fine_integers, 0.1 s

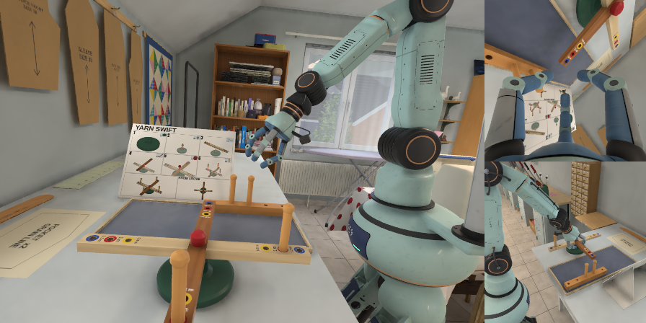R 423 68 1078, 54 21 -82, 77 29 58, 44, tips 0 -30 147, 26 15 146, -26 15 146. Base. Camera 422 728 1212, 6 -97 -22, -99 -8 8
42301,6806,107777,15410,22290,7142,4436,0,-3010,14675,2603,1507,14639,-2631,1516,14624,0,0,0

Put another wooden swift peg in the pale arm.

41513,1565,106962,15907,21806,6928,4445,0,-3019,14674,2616,1504,14634,-2626,1504,14629,-5,2,0
